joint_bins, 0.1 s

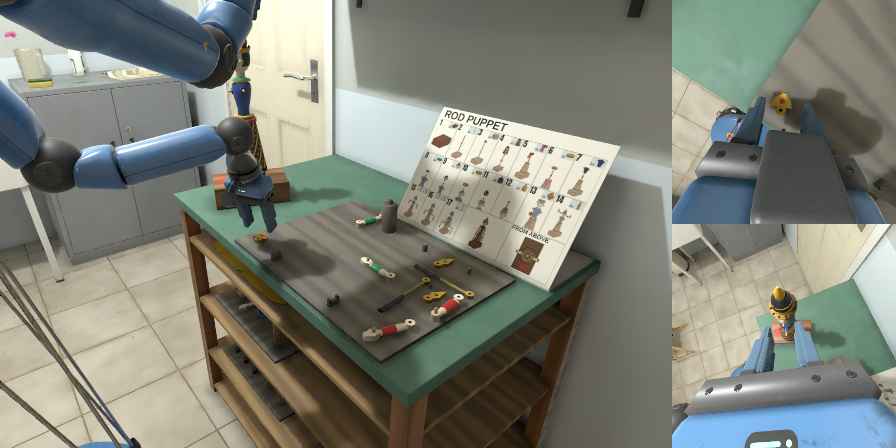R joints -17 62 80 27 -109 153, 690 71 482, 32 55 -77, 87 -50 1, 31. L joints -35 24 76 -10 -89 43, 548 -63 54, 26 3 -97, 15 -99 1, 52. Torso joints 673. Base. Camera -120 -724 520, 74 50 -45, 56 -83 0

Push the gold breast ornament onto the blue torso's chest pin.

128 128 128 128 128 128 83 127 128 123 125 131 131 140 128 128 128 128
